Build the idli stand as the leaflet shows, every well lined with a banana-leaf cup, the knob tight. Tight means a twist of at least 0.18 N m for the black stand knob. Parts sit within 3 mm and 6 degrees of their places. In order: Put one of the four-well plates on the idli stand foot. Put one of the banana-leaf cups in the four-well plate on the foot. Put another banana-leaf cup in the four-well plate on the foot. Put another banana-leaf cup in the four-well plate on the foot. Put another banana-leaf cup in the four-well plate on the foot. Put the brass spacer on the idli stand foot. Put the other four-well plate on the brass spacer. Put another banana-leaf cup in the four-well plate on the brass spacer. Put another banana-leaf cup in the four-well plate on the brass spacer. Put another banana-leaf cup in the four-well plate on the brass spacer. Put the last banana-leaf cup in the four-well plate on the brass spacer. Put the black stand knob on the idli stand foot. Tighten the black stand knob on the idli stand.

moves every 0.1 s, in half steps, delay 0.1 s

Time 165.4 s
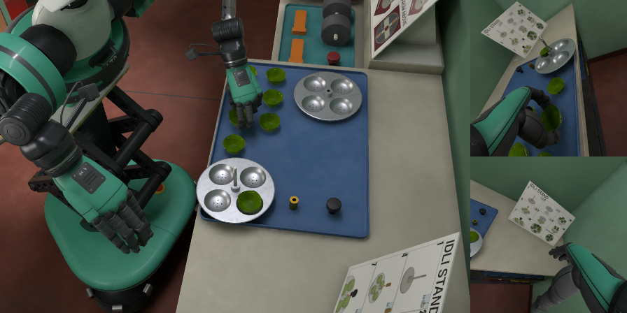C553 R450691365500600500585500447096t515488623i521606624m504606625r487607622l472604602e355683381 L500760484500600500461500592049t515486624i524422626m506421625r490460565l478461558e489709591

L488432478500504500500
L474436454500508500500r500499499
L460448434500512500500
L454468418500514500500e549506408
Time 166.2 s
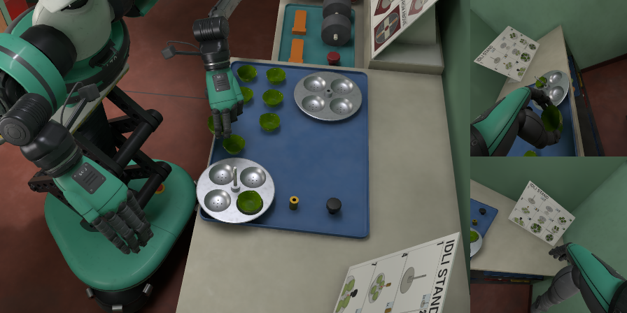C553 R450691365500600500585500447096t515488623i521606624m504606625r487607622l472604602e355683381 L487744460500600500474500597049t515486624i524422626m507421625r490459564l478461558e503710564

L490500398498514499500
L502502397498514499500
L511504401498514499500
L514516410498514499500e490500424
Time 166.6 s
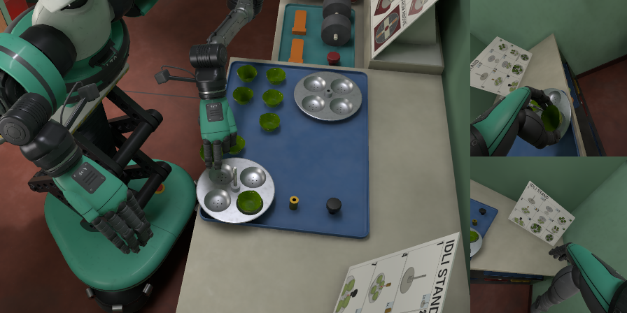C553 R450691365500600500585500447096t515488623i521606624m504606625r487607622l472604602e355683381 L485744437500600501485499599049t515486624i524422626m507421625r490459564l478461558e505711541

L513530423496512498500e489504439
L508538449
L506538476
L505524493
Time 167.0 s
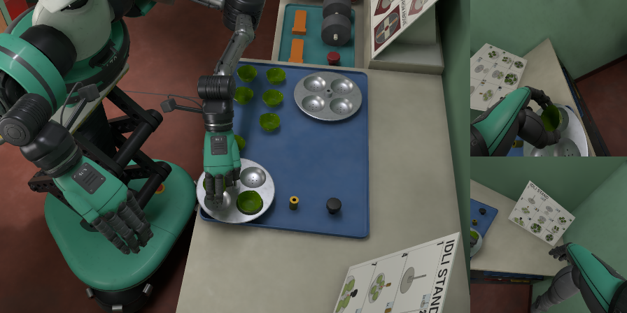C553 R450691365500600500585500447096t515488623i521606624m504606625r487607622l472604602e355684381 L487751420500600501493499600049t515486624i524422626m507421625r490459564l478461558e502713527

hold
hold
L500500500
L500502500
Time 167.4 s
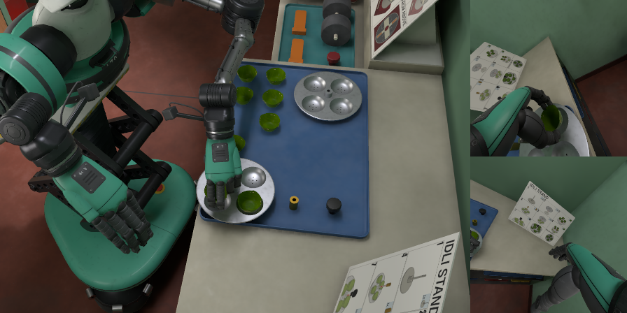C553 R450691365500600500585500447096t515488623i521606624m504606625r487607622l472604602e355683381 L487753420500600500493500600049t515486624i524422626m507421625r490459564l478461558e502714527

L503510499
L504520495
L503522497
L501516498
